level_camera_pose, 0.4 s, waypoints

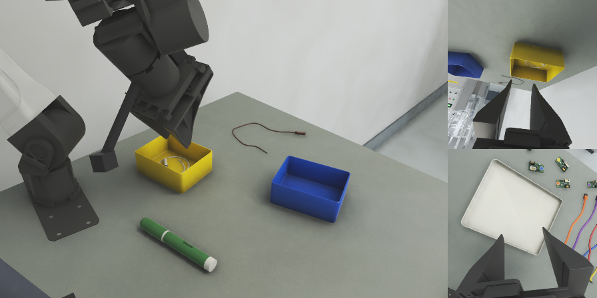R 316 286 122, 31 89 33, 95 -27 -17, 75. L -66 312 501, 38 79 48, -79 1 61, 39. Camera 394, 1 55 83, 100 -2 0
R579572280531589533595473483075 L483578375538579548421501561039

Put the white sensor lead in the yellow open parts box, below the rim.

R579572281 L480567371538579547421501562045
